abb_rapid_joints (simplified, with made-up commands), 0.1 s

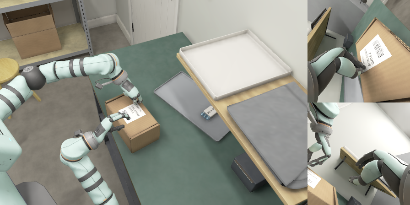R joints 55 10 -48 120 -20 -111 87, 529 -14 1033, 89 -17 -43, 42 -8 90, 34, tips 12 16 104, 17 62 105, 4 63 105. L joints 91 46 -57 70 123 -71 -30, 658 76 958, 25 -5 -97, -12 99 -8, 0, tips 10 -35 103, 19 -39 104, 3 -42 106. Torso joints 167. Base. Camera 197 -520 1856, 44 47 -77, 74 -68 1
T_ROB_R: MoveAbsJ [55.1,9.8,-47.8,120.1,-20.3,-110.9,86.7], v10, fine, tool0;
T_ROB_R: g_MoveTo 34.2;
T_ROB_R: Set_thumb [12.4,15.6,104.4];
T_ROB_R: Set_index [17.3,62.1,104.9];
T_ROB_R: Set_middle [3.7,62.6,105.1];
T_ROB_L: MoveAbsJ [90.9,46.1,-57.5,70.1,122.6,-71.3,-29.5], v10, fine, tool0;
T_ROB_L: g_MoveTo 0.0;
T_ROB_L: Set_thumb [10.5,-35.0,102.6];
T_ROB_L: Set_index [18.8,-38.8,104.3];
T_ROB_L: Set_middle [3.5,-41.6,105.6];
Set_torso [166.5];
Set_base [0.0,0.0,0.0];

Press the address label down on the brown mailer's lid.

T_ROB_R: MoveAbsJ [55.0,9.8,-47.8,120.1,-20.4,-111.0,86.7], v20, fine, tool0;
T_ROB_R: Set_thumb [12.6,15.6,104.4];
T_ROB_R: Set_index [17.2,62.2,104.9];
T_ROB_R: Set_middle [4.0,62.5,105.0];
T_ROB_L: MoveAbsJ [90.9,45.9,-57.6,69.8,122.5,-71.4,-29.5], v20, fine, tool0;
T_ROB_L: g_MoveTo 0.3;
T_ROB_L: Set_thumb [11.1,-36.8,102.3];
T_ROB_L: Set_index [18.9,-40.7,105.2];
T_ROB_L: Set_middle [2.8,-40.8,104.9];
Set_base [-0.1,0.0,0.0];
